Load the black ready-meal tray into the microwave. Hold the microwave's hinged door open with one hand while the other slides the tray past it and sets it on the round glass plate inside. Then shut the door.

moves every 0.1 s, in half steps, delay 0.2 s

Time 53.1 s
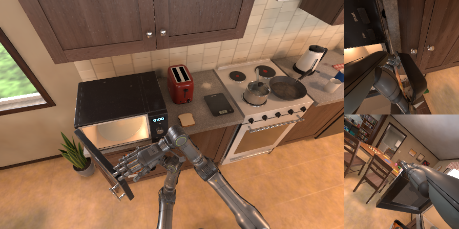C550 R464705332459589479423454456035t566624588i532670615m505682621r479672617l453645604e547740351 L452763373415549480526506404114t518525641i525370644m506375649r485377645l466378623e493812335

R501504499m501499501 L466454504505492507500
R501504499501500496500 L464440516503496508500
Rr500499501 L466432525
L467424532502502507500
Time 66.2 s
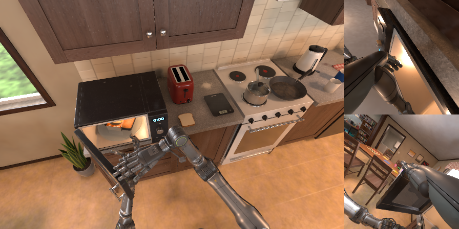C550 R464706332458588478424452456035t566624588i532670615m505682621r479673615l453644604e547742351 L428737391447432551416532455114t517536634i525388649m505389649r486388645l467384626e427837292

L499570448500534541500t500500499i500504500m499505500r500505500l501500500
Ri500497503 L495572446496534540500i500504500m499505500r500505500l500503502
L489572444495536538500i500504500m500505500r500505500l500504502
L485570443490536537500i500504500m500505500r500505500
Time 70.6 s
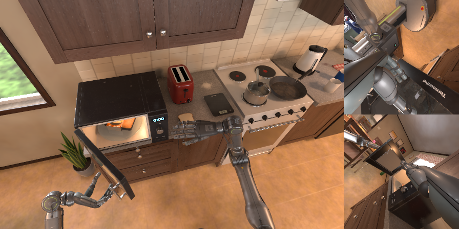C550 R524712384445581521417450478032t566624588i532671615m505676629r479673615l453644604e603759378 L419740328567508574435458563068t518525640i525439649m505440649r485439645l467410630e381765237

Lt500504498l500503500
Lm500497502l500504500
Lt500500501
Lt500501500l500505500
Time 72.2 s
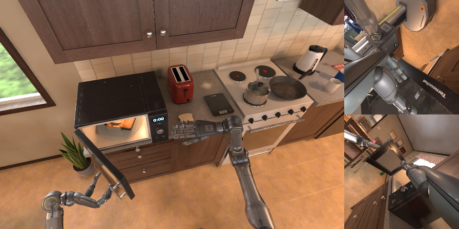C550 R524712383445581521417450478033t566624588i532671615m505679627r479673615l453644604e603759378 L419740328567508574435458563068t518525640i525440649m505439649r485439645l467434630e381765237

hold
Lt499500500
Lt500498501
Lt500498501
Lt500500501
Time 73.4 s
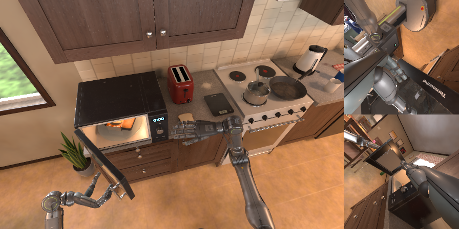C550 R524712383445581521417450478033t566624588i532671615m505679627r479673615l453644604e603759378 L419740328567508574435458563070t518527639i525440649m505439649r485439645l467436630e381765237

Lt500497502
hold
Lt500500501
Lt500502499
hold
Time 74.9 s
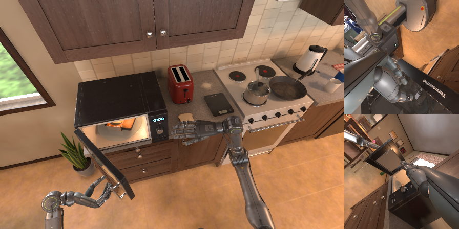C550 R524712383445581521417450478033t566624588i532671615m505679627r479673615l453644604e603759378 L419740328567508574435458563023t519494648i523458641m506448644r485439645l467436630e381765237

Lt500495500m500498501
Lt500498500
Lt500498499
Lt500493500
Lt500490500
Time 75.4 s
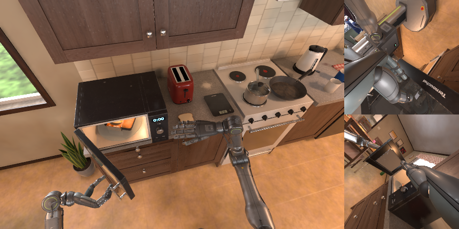C550 R524712384445581521417450478033t566624588i532671615m505679627r479673615l453644604e603759378 L419740328567508574435458563040t518497648i525440649m505439649r485439645l467436630e381765237

Lt500489500
Lt500489500
Lt500489500
Lt500489500
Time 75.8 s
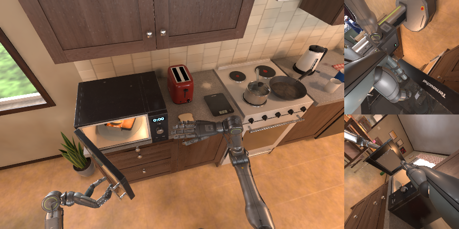C550 R524712383445581521417450478033t566624588i532671615m505679627r479673615l453644604e603759378 L419740328567508574435458563028t518485648i525440649m505439649r485439645l467436630e381765237

Lt500488500
Lt500488500
Lt500490500
Lt500491500
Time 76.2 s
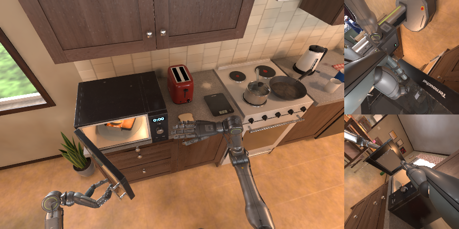C550 R524712383445581521417450478033t566624588i532671615m505679627r479673615l453644604e603759378 L419740328567508574435458563014t518472648i525440649m505439649r485439645l467436630e381765237

Lt500492500
Lt500492500
L507496501t500493500
L514494508497496500500t500493500
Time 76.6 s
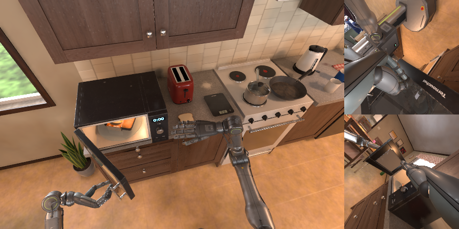C550 R524712383445581521417450478033t566624588i532671615m505679627r479673615l453644604e603759378 L419740328567508574435458563003t518460648i525440649m505439649r485439645l467436630e381765237

L526490516494494500500t500494500
L535488524492490500500t500494500
L545486531490488499500t501486495i499508498m500504499
L553488540489484498500t503473488i498515494m500507497
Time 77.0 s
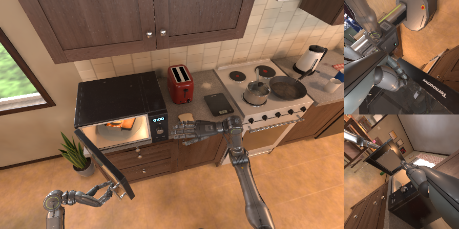C550 R524712383445581521417450478033t566624588i532671615m505679627r479673615l453644604e603759378 L421740330566509575434459563000t518453648i525439649m505439649r485439645l467436630e381765238

L562490551487480493500t502482493i499511496m500504498
L572492566487476488500t502489496i499508497m500501499
L578494583488472484500t501496498i500504498m500499500
L582496600490468475500t500500499i500502499
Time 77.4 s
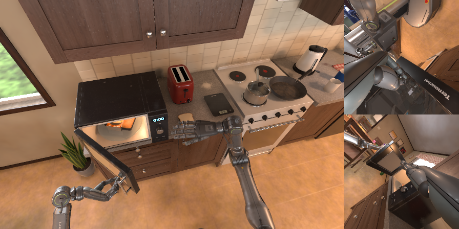C550 R524712383445581521417450478033t566624588i532671615m505679627r479673615l453644604e603758378 L428739337559513580428464559000t517449647i525439650m504442648r485439645l467436630e381767244

L581498616493466469500t501496498i500504498
L573500624496466463500t503482493i499511495m501504498
L562502628498468460500t504469485i498518492m501507496
L548502625501470460500t505466484i498520491m501508496
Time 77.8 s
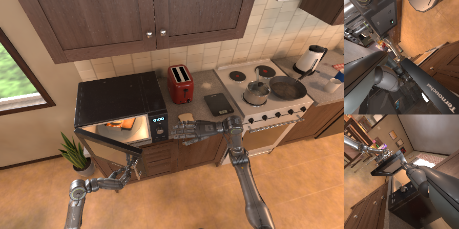C550 R524712384445581521417450478033t566624588i532671615m505679627r479673615l453644604e603758378 L440738353546512588415477548000t517450647i525439649m504441648r485439645l467436630e383775257

L535502616504472463500
L521502601507474469500t506470485
L512502587507476474500t505473485i500520491
L504500572508478480500t504480489i500516493m500505497
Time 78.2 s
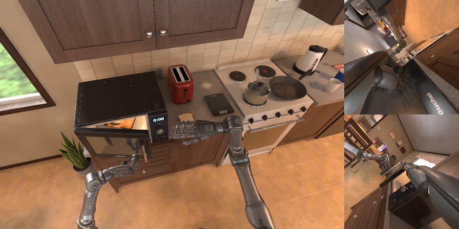C550 R524712384445581521417450478033t566624588i532671615m505679627r479673615l453644604e603758378 L447739372533504594406495533000t517445646i524437650m505441648r485439645l467436630e390788274

L501500561506482484500t503488494i503511496m500503499
L498500547504486487500t503496497i505507498m499500500
L499500534502490491500t501505500i501501500m499498501
Lt500504500i500501500
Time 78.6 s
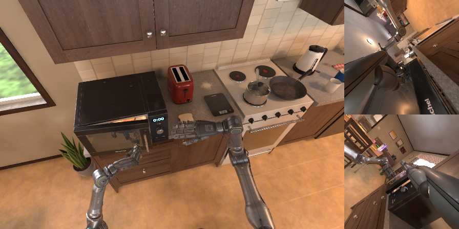C550 R524712384445581521417450478033t566624588i532671615m505679627r479673615l453644604e603758378 L447739384523498597403505523000t517446645i526438650m504440648r485439645l467436630e395796282

L502500507501496499500
Li500501500m501500500
Lt501490497i499506498m501503499
Lt503477490i498513494m501507496
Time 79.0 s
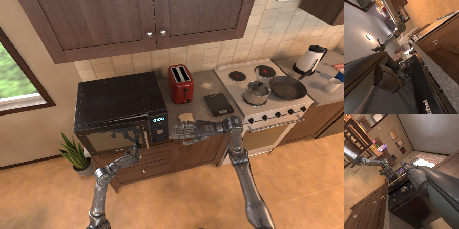C550 R524712383445581521417450478033t566624588i532671615m505679627r479673615l453644604e603758378 L447739387519497598402508520000t517451646i526438650m503439649r485439645l467436630e398799285

Lt504470485i498517491m501509495
L501496501t503480491i498512495m501506497
L500496506t502492496i497505498m501503499
L499496510t500505502i496497502m501501500
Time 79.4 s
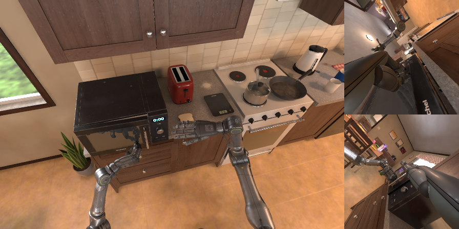C550 R524712383445581521417450478033t566624588i532671615m505679627r479673615l453644604e603758378 L447739387519496598402508519000t517441642i530444647m504440648r485439645l467436630e398799285

L499498513t499512503i499495502m500500501
L499498513t499512503i500496502
L498498514
L497498519t499510502i501496501m500499500
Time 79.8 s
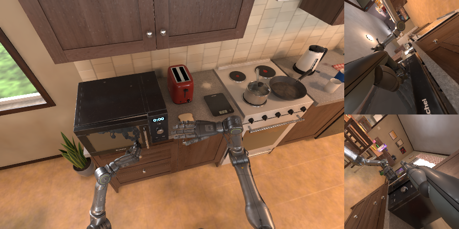C550 R524712383445581521417450478033t566624588i532671615m505679627r479673615l453644604e603758378 L446739389519496598402508519000t516442642i527440649m504440649r485439645l467436630e398799286

L495498520t499510502m500498501
L494498521t498510502
L494498524t498508502
L494498524t500497500i499504499m500501500
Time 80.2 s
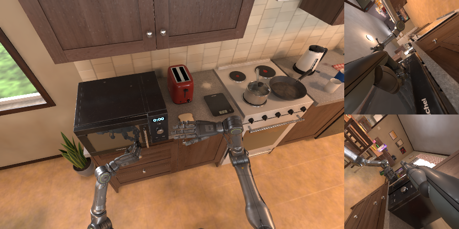C550 R524712383445581521417450478033t566624588i532671615m505679627r479673615l453644604e603758378 L446739390520496598402508520000t516448642i528437650m504440648r485439645l467436630e399799288

L495498523t502484495i498512495m500505498
L494498524t504472488i497519491m501509496
L494498527t504474488
L501500501500500500500t504478490i494514494
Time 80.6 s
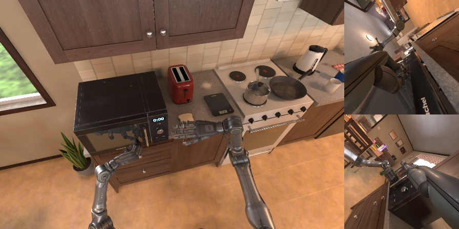C550 R524712383445581521417450478033t566624588i532671615m505679627r479673615l453644604e603759378 L446739392520496598402508520000t516444642i528440649m504439647r485439645l467436630e400799290

L497502500500498500500t502490496i493511495
Li493511495
Lt503493497
Li494511494
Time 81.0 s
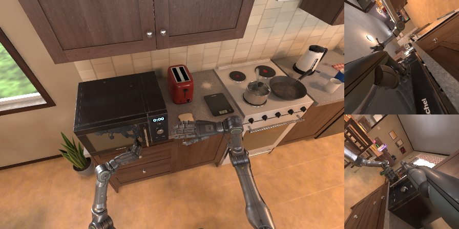C550 R524712384445581521417449478033t566624588i532671615m505679627r479673615l453644604e603759378 L446739392521496598403508521000t518428636i530445647m504442647r485439645l467436630e400799290

R503498497 L499500504
Lt503493497i496511494
L498498493499498501500t503502501i499506496m501502498r499496500l499496501
L499496477497500503500t500525510i501488501m500486502r499487501l499490501
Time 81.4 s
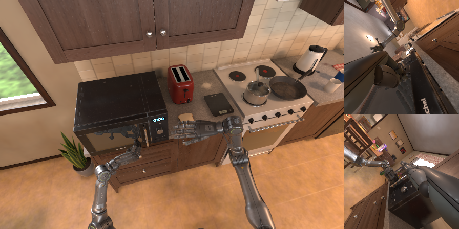C550 R524712384445581521417450478033t566624588i532671615m505679627r479673615l453644604e603758378 L446739392520496598402508521000t516427636i526444647m503441647r485439645l467436630e400799289

L501492452495502509500t498544512i500468502m499473502r500475500l499476500
L507488425492506512500t496552513i502466502l501477500
L516486409492508514500i503473503m500484501r501488499
L527488405492510514500t500521502i499487501m501490500r500493500l501493499
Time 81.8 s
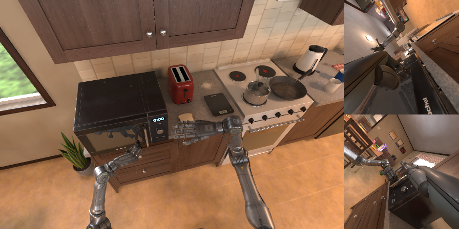C550 R524712384445581521417450478033t566624588i532671615m505679627r479673615l453644604e603758378 L445739388520498598402506521000t515445643i528430647m503425649r485420645l466419631e398798287

L532490421495510512500t502506500i498495501r500496500
L533492441495508509500t502502499i497498500m501495500
L525494464496506504500t502500499i498500500
L516496480
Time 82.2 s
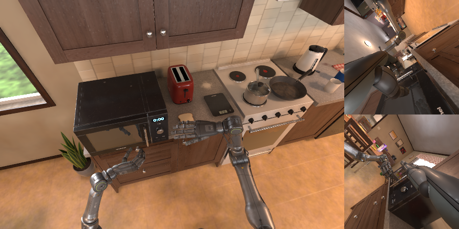C550 R524712383445581521417449478033t566624588i532671615m505679627r479673615l453644604e603758378 L449737374525503597403500525052t515479649i528409649m504410649r485410645l467408630e391792277

hold
Lt501500500i499501500
hold
Lt501499500i499501501
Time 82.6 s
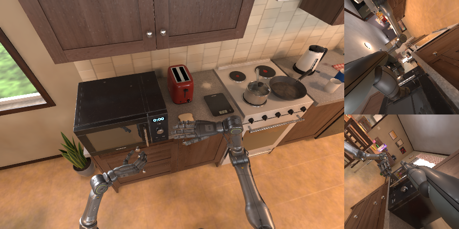C550 R524712384445581521417450478033t566624588i532671615m505679627r479673615l453644604e603758378 L451737371526505596404499527052t516479648i526409649m504410649r485410645l467408630e390789274

hold
hold
hold
hold
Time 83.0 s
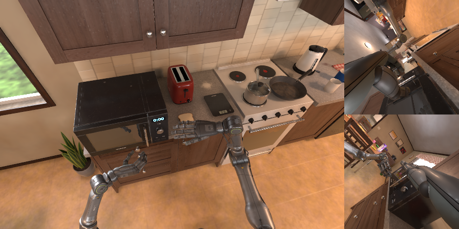C550 R524712384445581521417450478033t566624588i532671615m505679627r479673615l453644604e603758378 L451737371527505596404499527051t517479648i525410649m504410649r485410645l467408630e390789274

hold
hold
hold
hold
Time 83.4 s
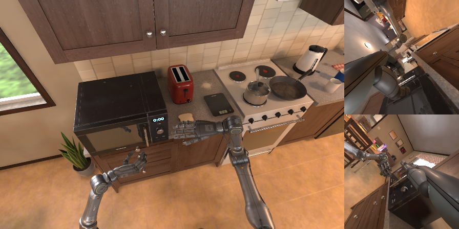C550 R524712384445581521417450478033t566624588i532671615m505679627r479673615l453644604e603758378 L451737371527505596404499527051t517478648i525410650m504410649r485410645l467408630e390789274

done
